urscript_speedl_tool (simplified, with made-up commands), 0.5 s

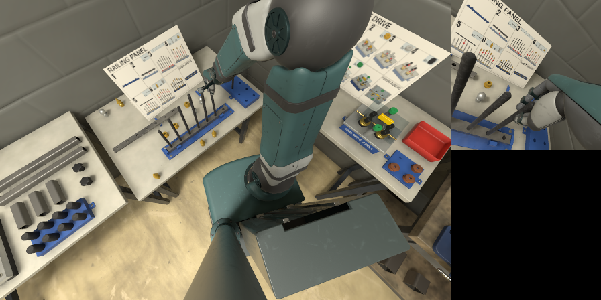R -62 586 510, 0 100 0, -40 0 92, 0, tips 15 37 125, 23 57 126, 6 46 124. Base. Camera 814, 0 93 36, 100 0 0

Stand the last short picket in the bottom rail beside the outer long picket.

speedl(in_tool([-0.003, -0.001, 0.015, 0.00, 0.00, 0.00]), a=5)
rq_move(255)
set_thumb([0.000, 0.000, 0.000])
set_index([0.000, 0.000, 0.000])
set_middle([0.000, 0.000, 0.000])
set_base([0.000, 0.000, 0.000])
